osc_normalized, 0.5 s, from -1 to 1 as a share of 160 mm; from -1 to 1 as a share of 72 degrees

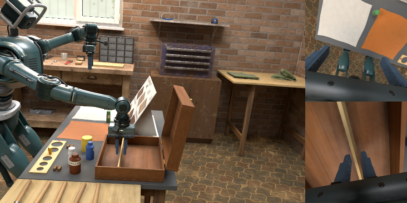R 577 -448 847, 1 0 -100, -99 11 -1, 22. L 406 92 1121, 0 0 -100, 0 -100 0, 110. Base. Camera 521 -1559 1404, 15 95 -28, 99 -14 7

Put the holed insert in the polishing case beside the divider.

[-0.149, 0.030, 0.274, -0.002, 0.003, 0.000, 0.53, 0.000, 0.000, 0.000, 0.000, 0.000, 0.000, -1.00, 0.000, 0.000, 0.000]
